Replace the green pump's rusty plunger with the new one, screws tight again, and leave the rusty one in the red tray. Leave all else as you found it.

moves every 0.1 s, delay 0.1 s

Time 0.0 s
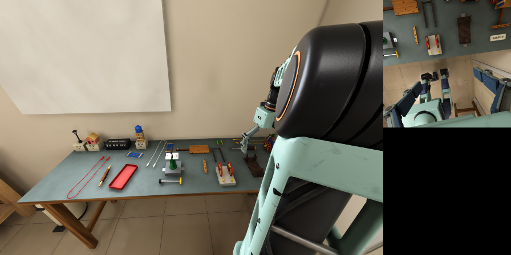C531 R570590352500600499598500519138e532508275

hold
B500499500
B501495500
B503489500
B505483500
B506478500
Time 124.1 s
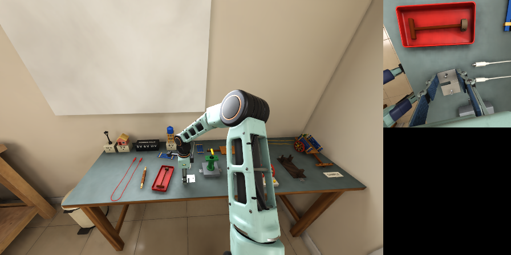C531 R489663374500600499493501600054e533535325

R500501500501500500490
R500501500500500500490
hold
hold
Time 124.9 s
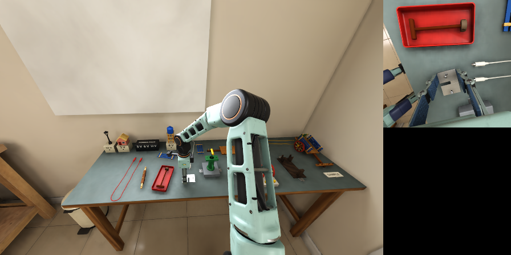C531 R489661374500600500493500600053e533534324

R502474504
R508467516
R514462527
R519460537
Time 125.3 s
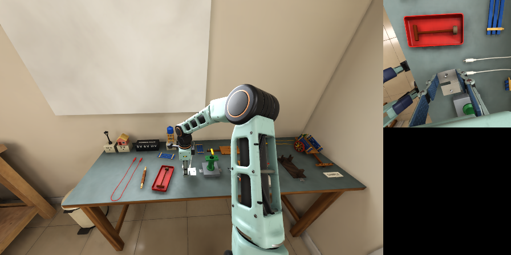C531 R491649379500600500493500600053e534530320

R521461541
R522469539
R525477535
R529487524
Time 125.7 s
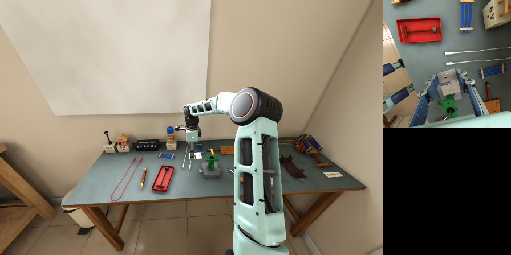C531 R500633395500600499493501600053e538533322

R531494512501499500500
R532498505
R533499503
R531500502
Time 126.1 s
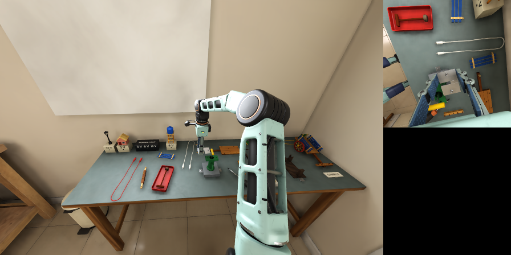C531 R514631401500600500492500600053e543534323

R525500501e513501498
R514500501500500499500
R505501501
hold
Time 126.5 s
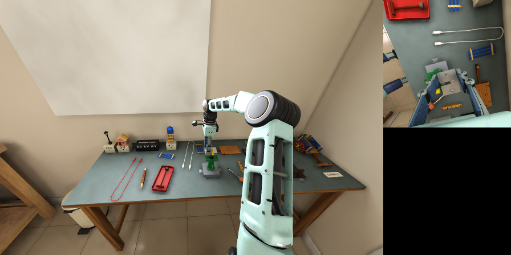C531 R523631402500600500492500600053e548534322

hold
R500500492500501500500
R500500485
R501500481500501500500
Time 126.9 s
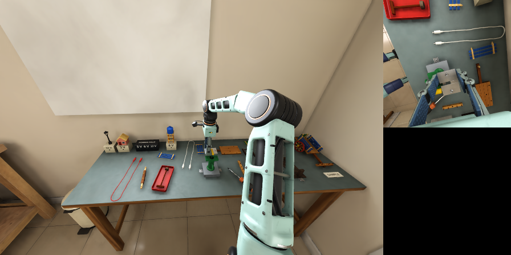C531 R523631399500600500493500600053e548534321

R501501481
R501500482
R500499485
R500501491
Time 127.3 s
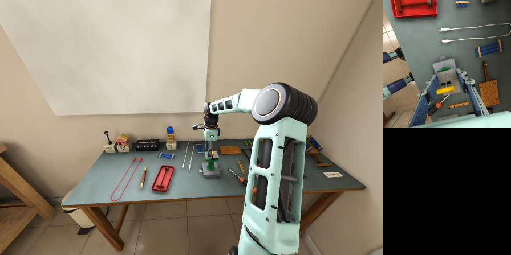C531 R523631392500600500494500600053e549528315

R500503497
R500506499
R500509499
hold
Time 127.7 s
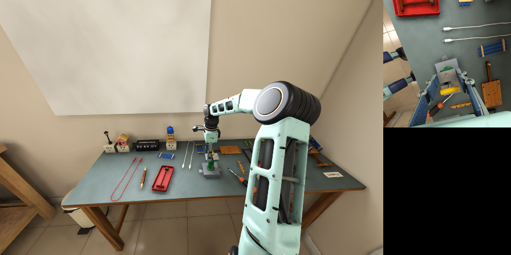C531 R523633390500600500494500600054e549528313

R501502500500499500500
hold
hold
hold
R500500500501500500517
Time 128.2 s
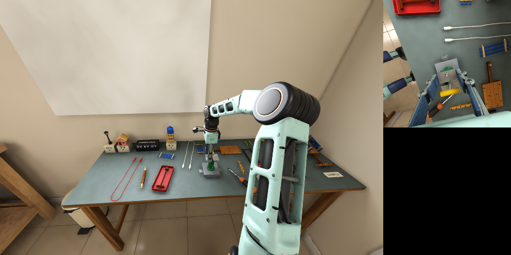C531 R524634390500600499493501600053e549528314

hold
R500500500500500500500
hold
hold
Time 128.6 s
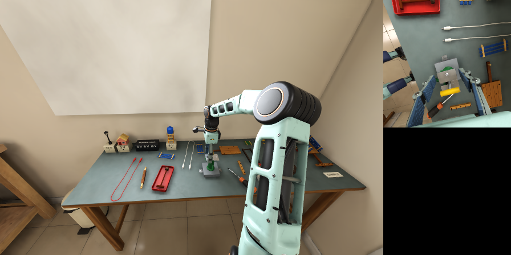C531 R524634390500600500493500600070e549528314

hold
R500494500
R500482500
R501468499500503500485
R503458498500507499500
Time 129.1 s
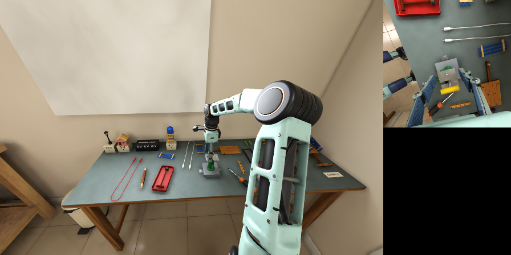C531 R524631389500600500493500600070e549527312

R509463495499518497500
R517479491499533495500
R521496488497544494500
R523506487496548494500e496501503
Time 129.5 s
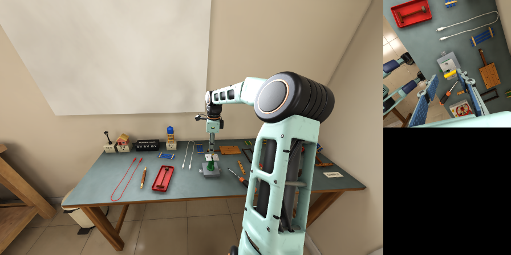C531 R528616387504600499522500598055e545522306

R524511487495549494500
R524513486494549495500
R523513486493549496500
R523513486492549497500
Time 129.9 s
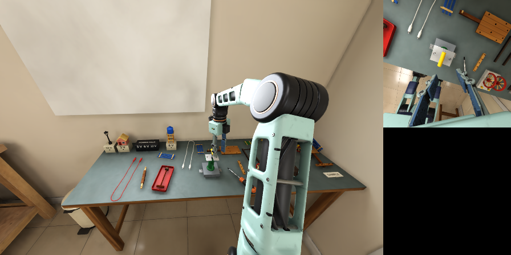C531 R538620382508599487582501557055e543523308

R523513486492549499500
R523513486492549500500
R524513486492549502500
R523512487493548503500
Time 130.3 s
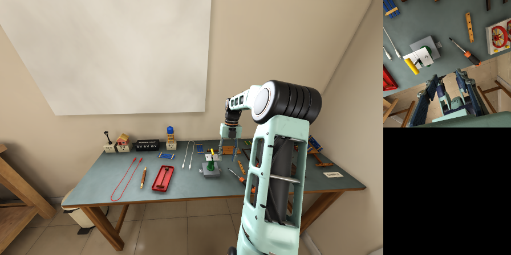C531 R548626375495596473599501485055e547526313

R523513486493549504500e523504495
R522513487494549505500
R523513488496548507500
R523514488497548507500
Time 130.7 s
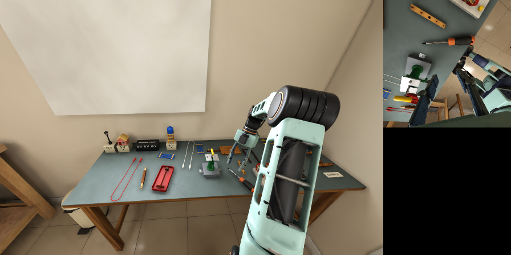C531 R558631370469592476562500422055e556528311

R523515488498548507500
R523515488500549508500
R524516488502548508500
R525517488502548507500
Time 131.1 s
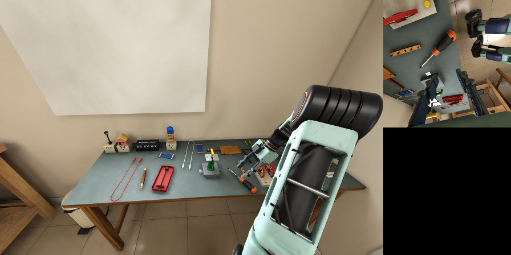C531 R568638365450587504492501400055e563526302

R523517489503545506500
R520515489504541505500
R517512491503533504500
R512509494502523502500
